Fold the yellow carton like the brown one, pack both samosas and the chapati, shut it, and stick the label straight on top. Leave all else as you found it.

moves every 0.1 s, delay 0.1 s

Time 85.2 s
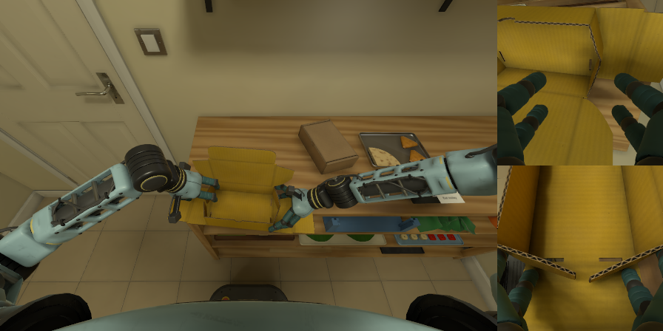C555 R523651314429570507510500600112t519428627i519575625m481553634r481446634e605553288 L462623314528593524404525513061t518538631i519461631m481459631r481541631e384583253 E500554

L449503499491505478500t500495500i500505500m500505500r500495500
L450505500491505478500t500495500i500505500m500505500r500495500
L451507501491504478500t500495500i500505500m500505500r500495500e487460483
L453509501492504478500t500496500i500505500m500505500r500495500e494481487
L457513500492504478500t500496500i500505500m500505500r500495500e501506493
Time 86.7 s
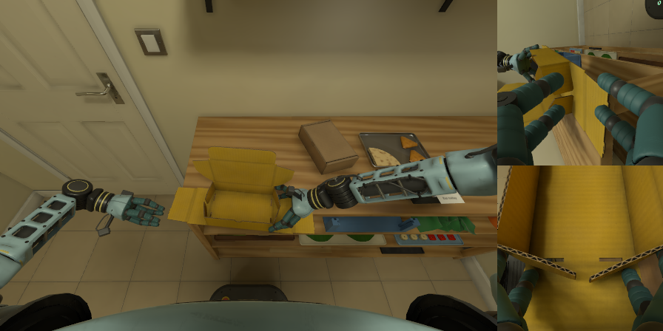C555 R523651313429570507510500600112t519428628i519576625m481553634r481446634e605554288 L429647305590542487459591506032t518524631i519476631m481476631r481524631e387590245 E500554

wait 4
L500501501
hold
hold
hold
L507496510501498507500t500496500i500505500m500504500r500496500
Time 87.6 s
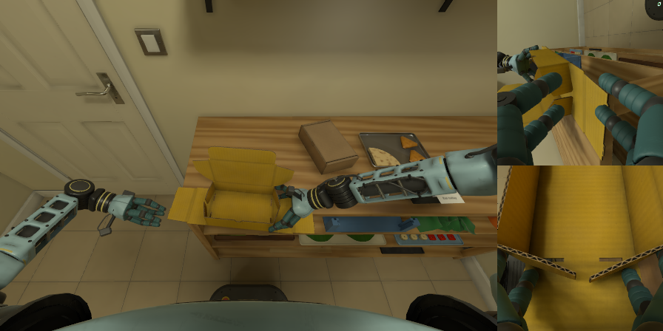C555 R523651313429570507510500600112t519428628i519576625m481553634r481446634e605553288 L429647306590542487458591506033t518525631i519475631m481476631r481524631e387590245 E500554

L515492520502497514500t500491500
L521488528503497519500t500496500i500505500r500496500
L525489530503497519500t500496500i500505500m500504500r500496500
L531495526502497516500t500496500i500505500r500496500
L538503520502497512500i500505500m500504500r500496500
